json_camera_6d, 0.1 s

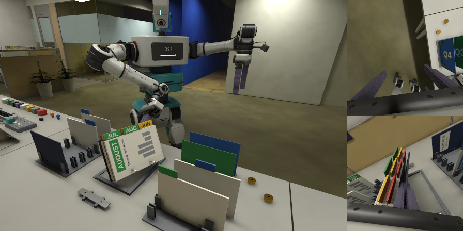R -154 90 763, -36 83 -44, -59 16 79, 6. L 323 -130 893, -1 93 38, -53 32 -79, 128. Base. Camera 512, 1 -93 -38
{"right": {"position": [-0.154, 0.090, 0.763], "rotation": [-0.723, -0.541, -0.430, -0.591, 0.162, 0.790], "gripper": 0.006}, "left": {"position": [0.323, -0.130, 0.893], "rotation": [0.849, 0.209, -0.485, -0.528, 0.315, -0.789], "gripper": 0.128}, "base": [0.000, 0.000, 0.000]}

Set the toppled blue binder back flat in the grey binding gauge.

{"right": {"position": [-0.152, 0.084, 0.765], "rotation": [-0.713, -0.543, -0.443, -0.629, 0.217, 0.747], "gripper": 0.000}, "left": {"position": [0.323, -0.131, 0.894], "rotation": [0.849, 0.208, -0.485, -0.528, 0.314, -0.789], "gripper": 0.128}, "base": [0.000, 0.000, 0.000]}
